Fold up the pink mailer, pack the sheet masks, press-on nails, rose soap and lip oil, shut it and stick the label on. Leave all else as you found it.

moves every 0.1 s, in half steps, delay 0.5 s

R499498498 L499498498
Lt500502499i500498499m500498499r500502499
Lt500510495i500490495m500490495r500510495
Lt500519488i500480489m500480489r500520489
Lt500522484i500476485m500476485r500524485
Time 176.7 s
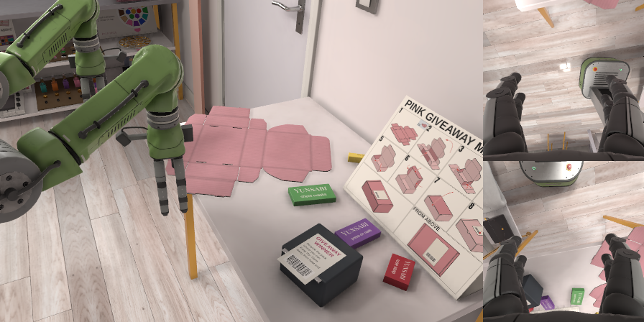C536 R461641417500600500477500597126t518426647i518574647m482574647r482426647e412593359 L403636497500600500523500403126t518574647i518426647m482426647r482574647e368594432

Lt500517486i500481487m500481487r500519487
hold
Li500496496m500496496r500504496
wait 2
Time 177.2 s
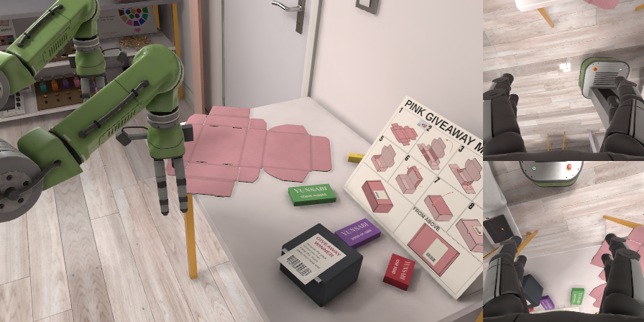C536 R461641417500600500477500597126t518426647i518574647m482574647r482426647e412593359 L403636497500600500523500403126t518589638i518412639m482412639r482588639e368594432

Rt500498499i500503499m500503499r500497499
Rt500490495i500510495m500510495r500490495
Rt500481488i500520489m500520489r500480489
Rt500476483i500524485m500524485r500476485
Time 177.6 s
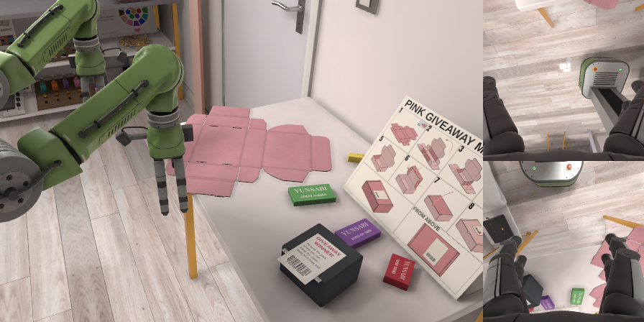C536 R461641417500600500477500597126t518426647i518574647m482574647r482426647e412593359 L403636497500600500523500403126t518601627i518398629m482398629r482602629e368594432

Rt500483485i500519486m500519486r500481486
Rt500492492
Ri500504496m500504496r500496496
hold
Ri500499500m500499500r500501500 Lt500499500i500501500m500501500r500499500
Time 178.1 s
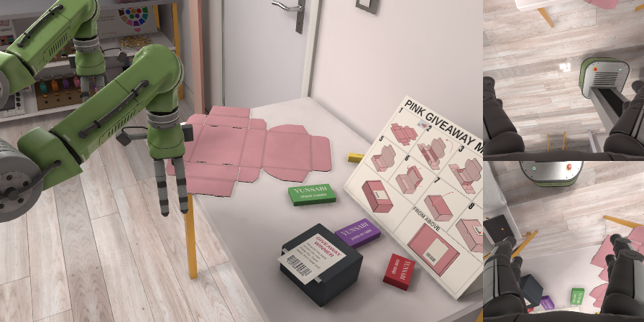C536 R461641417500600500477500597126t518416641i518584642m482584642r482416642e412593359 L403636497500600500523500403126t518601627i518398629m482398629r482602629e368594432

R502498492502502499500t500506505i500493504m500493504r500507504 L514498492500514500500t500493505i500507504m500507504r500493504
R508496486501506497500t500512510i500488508m500488508r500512508 L535498484499534498500t500488510i500512508m500512508r500488508
R514494480502508496500t500512509i500487508m500487508r500513508 L553498475498550497500t500488510i500513508m500513508r500487508
R517494478502508496500t500512509i500488508m500488508r500512508 L561496473497558495500t500488509i500512508m500512508r500488508
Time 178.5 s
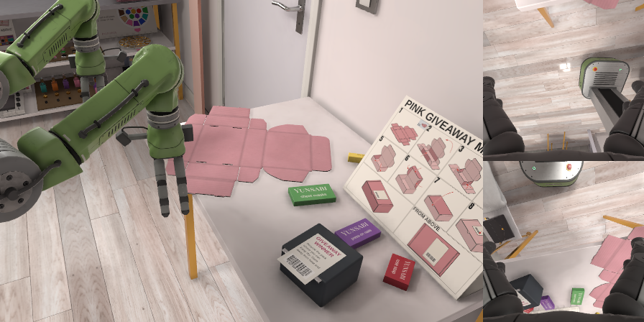C536 R461641417500600500477500597126t518399627i518602629m482602629r482398629e412593359 L403636497500600500523500403126t518601627i518398628m482398628r482602629e368594432

R518494475502510496500t500511508i500490507m500490507r500510507 L566496469497564495500t500488508i500510507m500510507r500490507
R518494475501512495500t500510506i500488507m500488507r500512507 L572498468497570495500t500489507i500512507m500512507r500488507
R519494474501512495500t500510506i500488506m500488506r500512506e499506494 L578498467496574493500t500491505i500512506m500512506r500488506e528488516
R520494471501512495500t500508504i500495503m500495503r500505503e502506487 L580496466496576493500t500492503i500512504m500512504r500488504
